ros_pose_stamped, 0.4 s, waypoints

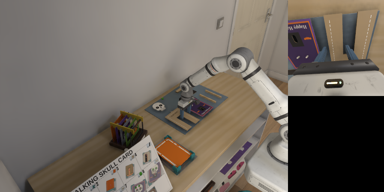R 641 37 33, 0 -1 -100, 0 100 -1, 62. Base. Camera -34 1005 1049, 59 -54 -59, -70 -71 -5
pose: {position: {x: 0.6413, y: 0.0371, z: 0.0331}, orientation: {x: -0.001, y: -1.000, z: 0.003, w: 0.001}}
gripper: {position: 0.0617}
base: {forward: 0.0000, left: 0.0000, turn_left: 0.000}

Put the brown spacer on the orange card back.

pose: {position: {x: 0.6410, y: 0.0370, z: 0.0335}, orientation: {x: 0.001, y: -1.000, z: -0.002, w: -0.004}}
gripper: {position: 0.0217}
base: {forward: 0.0008, left: -0.0001, turn_left: 0.001}
